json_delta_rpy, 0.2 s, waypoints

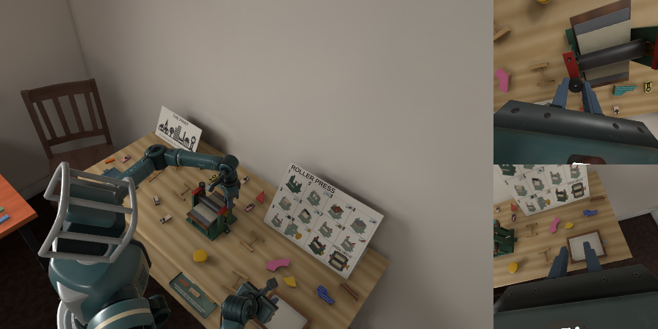R 452 -274 271, 65 25 -72, 36 -93 -1, 30. L 526 190 164, 0 -1 -100, 8 100 -1, 25. Base. Camera 125 -671 1298, 35 63 -69, 90 -44 5

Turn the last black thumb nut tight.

{"right": {"position": {"x": 0.1, "y": 0.1, "z": 0.0}}, "left": {"position": {"x": 0.1, "y": -0.1, "z": 0.2}, "rotation": {"roll": 0.0, "pitch": -0.2, "yaw": -19.7}, "grip": 0.20}, "base": {"forward": -0.1, "left": -0.1, "turn_left": 0.0}}
